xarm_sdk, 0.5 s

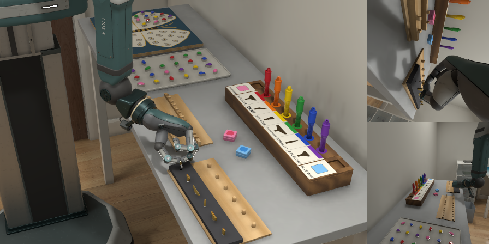R 513 310 40, 81 -6 -58, 13 99 8, 0, tips 18 37 106, 19 51 108, 6 44 63. Base. Camera 1365 3 747, -79 29 -55, 35 94 -1
arm.set_servo_cartesian([513.1, 310.4, 40.0, 172.0, 54.1, 165.8])
arm.set_gripper_position(0)
arm.move_thumb(17.7, 37.4, 106.4)
arm.move_index(19.1, 51.1, 107.8)
arm.move_middle(6.5, 44.4, 63.4)
base.move(0.0, 0.0, 0.0)

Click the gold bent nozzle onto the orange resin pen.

arm.set_servo_cartesian([527.5, 349.3, 74.3, 175.2, 53.9, 171.3])
arm.move_thumb(17.8, 42.9, 103.8)
arm.move_index(19.9, 45.2, 103.8)
arm.move_middle(6.5, 44.8, 62.7)
